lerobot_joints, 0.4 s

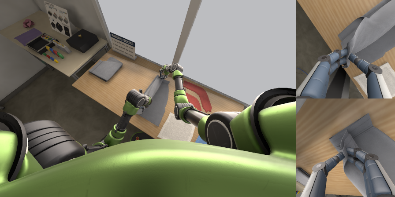R joints 6 20 73 39 -55 137, 675 -193 901, 13 22 -97, -87 -45 -22, 1, tips 0 -9 145, 12 9 146, -12 8 147. L joints -40 -9 133 11 -94 144, 343 14 1018, 12 21 -97, 25 -95 -18, 1, tips 0 15 145, 12 -2 147, -12 -4 146. Torso joints 721. Base. Head -5 66. Camera 90 -10 1704, 41 -3 -91, -9 -100 0
{"right_j1.pos": 5.5, "right_j2.pos": 19.8, "right_j3.pos": 73.0, "right_j4.pos": 39.1, "right_j5.pos": -54.6, "right_j6.pos": 136.8, "right_grip.pos": 1, "right_thumb_x.pos": 0.0, "right_thumb_y.pos": -9.4, "right_thumb_z.pos": 145.2, "right_index_x.pos": 11.5, "right_index_y.pos": 9.5, "right_index_z.pos": 146.3, "right_middle_x.pos": -11.5, "right_middle_y.pos": 8.4, "right_middle_z.pos": 146.8, "left_j1.pos": -40.0, "left_j2.pos": -8.9, "left_j3.pos": 133.0, "left_j4.pos": 10.6, "left_j5.pos": -94.4, "left_j6.pos": 144.0, "left_grip.pos": 0, "left_thumb_x.pos": 0.0, "left_thumb_y.pos": 14.9, "left_thumb_z.pos": 144.9, "left_index_x.pos": 11.5, "left_index_y.pos": -2.1, "left_index_z.pos": 146.7, "left_middle_x.pos": -11.5, "left_middle_y.pos": -3.5, "left_middle_z.pos": 146.1, "t1.pos": 721.0, "forward.pos": 0.0, "left.pos": 0.0, "turn_left.pos": 0.0, "pan.pos": -5.0, "tilt.pos": 65.9}

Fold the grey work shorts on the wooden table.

{"right_j1.pos": 5.7, "right_j2.pos": 19.6, "right_j3.pos": 73.4, "right_j4.pos": 39.3, "right_j5.pos": -54.8, "right_j6.pos": 136.6, "right_grip.pos": 0, "right_thumb_x.pos": 0.0, "right_thumb_y.pos": 14.9, "right_thumb_z.pos": 131.6, "right_index_x.pos": 11.5, "right_index_y.pos": -9.4, "right_index_z.pos": 137.6, "right_middle_x.pos": -11.5, "right_middle_y.pos": -11.3, "right_middle_z.pos": 137.5, "left_j1.pos": -40.5, "left_j2.pos": -8.9, "left_j3.pos": 133.1, "left_j4.pos": 10.4, "left_j5.pos": -94.5, "left_j6.pos": 144.4, "left_grip.pos": 0, "left_thumb_x.pos": 0.0, "left_thumb_y.pos": -8.8, "left_thumb_z.pos": 133.0, "left_index_x.pos": 11.5, "left_index_y.pos": 17.8, "left_index_z.pos": 135.9, "left_middle_x.pos": -11.5, "left_middle_y.pos": 14.2, "left_middle_z.pos": 136.5, "t1.pos": 721.0, "forward.pos": 0.4, "left.pos": 0.8, "turn_left.pos": 0.0, "pan.pos": -4.9, "tilt.pos": 65.9}
